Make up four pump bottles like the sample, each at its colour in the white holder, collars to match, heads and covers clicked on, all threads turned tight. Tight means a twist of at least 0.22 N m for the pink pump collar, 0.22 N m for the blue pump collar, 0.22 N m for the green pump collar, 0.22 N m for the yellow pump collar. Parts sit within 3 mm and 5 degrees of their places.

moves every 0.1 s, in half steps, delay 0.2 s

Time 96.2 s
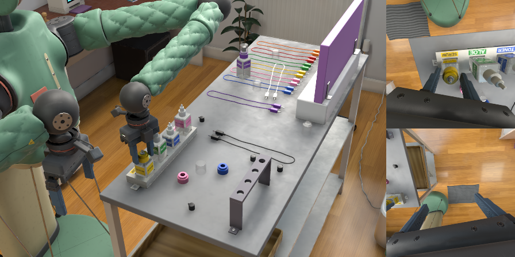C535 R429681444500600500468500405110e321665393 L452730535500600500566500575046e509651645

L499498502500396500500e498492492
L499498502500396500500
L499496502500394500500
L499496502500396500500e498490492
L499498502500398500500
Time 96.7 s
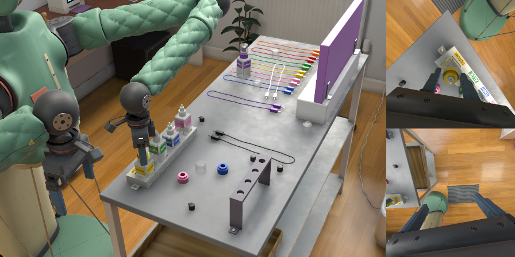C535 R429681444500600500468500405110e321665393 L452730535500600500473500596046e508648644

L499498502500396500500e498488492
L499498502500396500500
L499496502500396500500
L499498502500398500500e498490494
L499498502500396500500
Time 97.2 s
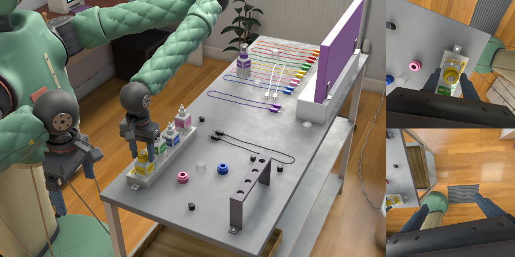C535 R429681444500600500468500405110e321664393 L452730535500600500405500530046e507644644

L498496501499396498500e497488490
L499496502499396498500e495484491
L499496502500396500500
L499498502498396501500e496488493
L499498502498396501500
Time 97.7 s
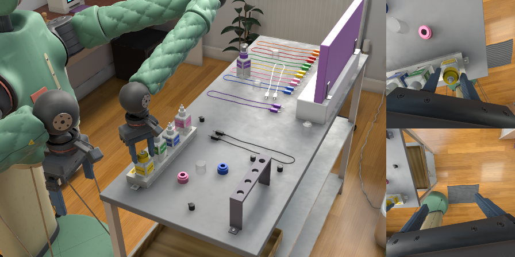C535 R429681444500600500468500405110e321665393 L452730535501600500422501437046e506639643

L499496502500408500500e497488490
L499498502500428500479
L499498502500486500500
L499498502500550500500e503514497
L499496502500584500500
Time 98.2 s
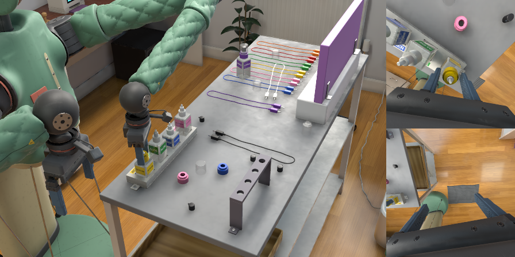C535 R429681444500600500468500405110e321664393 L452730535500600500489500401046e505634642

L499496502500598500500
L499498502500604500500e508524498
L499500502500604500500
L499498502500604500500e506522498
L499498502500602500500
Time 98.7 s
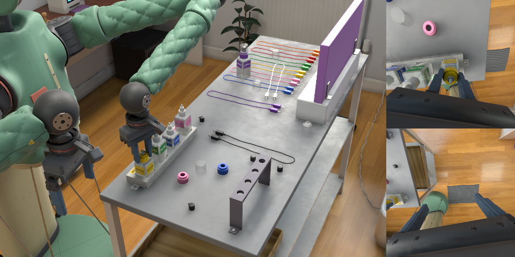C535 R429681444500600500468500405110e321665393 L452730535500600500418500442033e506639643

L499498502500602500500e505520496
L499498502500604500500
L499498502500606500500e505520496
L499498502500604500500
L499498502500602500500
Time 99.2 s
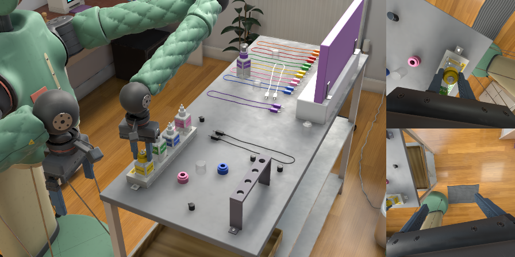C535 R429681444500600500468500405110e321664393 L452730535500600500407500536033e507643644

L499498502500602500500e503516495
L499498502500606500500
L499498502499606498500
L499498502499602498500e503514495
L501498502500604500500
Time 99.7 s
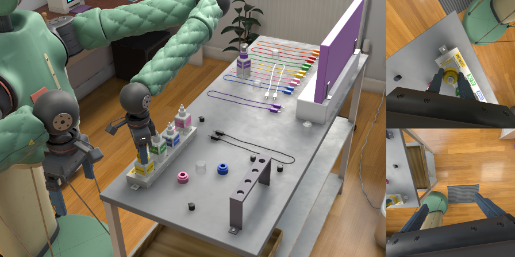C535 R429681444500600500468500405110e321665393 L452730535500600500479500598033e508648644

L501498502500604500500e504516499
L501498502500604500500
L501498502499606498500e503516497
L499498502500606500500
L497498505500594500500e501512496
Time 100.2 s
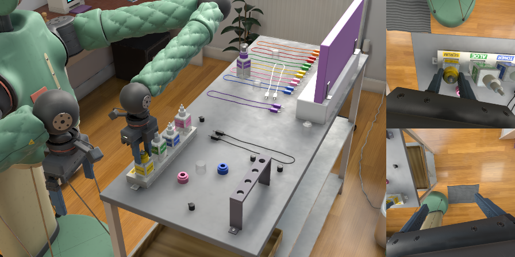C535 R429681444500600500468500405110e321665393 L452730535500600500570500572035e509651644

L499498504500578500500
L499498502500548500500
L499498502500518500500
hold
hold
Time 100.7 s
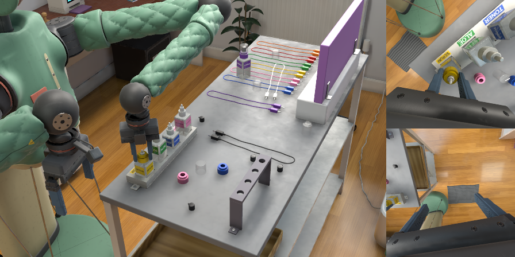C535 R429681444500600500468500405110e321665393 L452730535500600500599500514034e509653645

L499498502500502500516
hold
hold
hold
L499490502
L499478502
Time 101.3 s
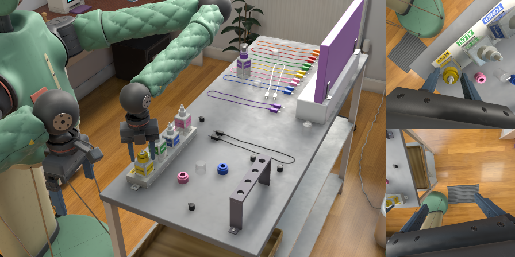C535 R429681444500600500468500405110e321665393 L452730535500600500599500513050e509653645

L501456502499494498500
L504432501499486498500e493460504
L511432501500468500503
L519452501500444500500
L525476499500428500500e496482507
